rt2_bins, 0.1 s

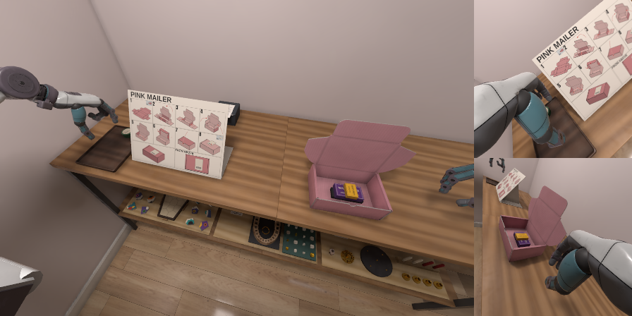R 597 -544 151, 6 19 -98, 70 69 18, 28, tips 21 34 153, 30 82 155, 6 82 155. L 578 660 181, 1 -1 -100, -97 22 -1, 56, tips 21 -6 153, 21 -110 154, 9 -54 93. Base. Head 14 49. Camera 161 20 638, 64 16 -75, 25 -97 0

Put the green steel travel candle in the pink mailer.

0 128 128 128 128 128 128 195 128 128 128 128 128 128 128 128 128 143 137 120 128 128 107 135 128 128 128 128 128 128 128 128 128 128 128 128 128 128
